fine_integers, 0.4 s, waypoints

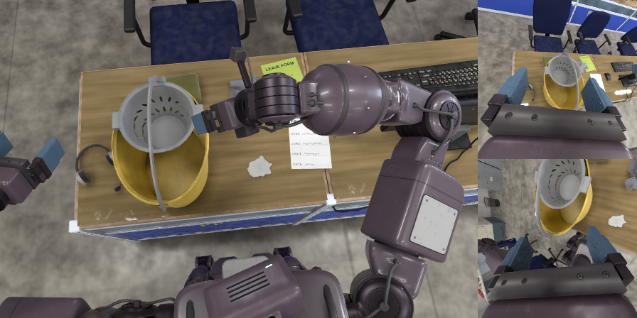R 514 39 1286, 24 55 -80, 40 -81 -43, 94. L 462 382 1353, 85 -26 -46, -24 -97 10, 94. Camera 235 33 1902, 29 -4 -96, -11 -99 1
51377,3894,128603,-25327,-4404,-4696,9400,46223,38181,135265,25075,-2343,14985,9400

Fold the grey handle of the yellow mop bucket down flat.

55633,19837,123779,-27155,1164,-3055,9400,46170,38213,135238,25061,-2345,14986,9400
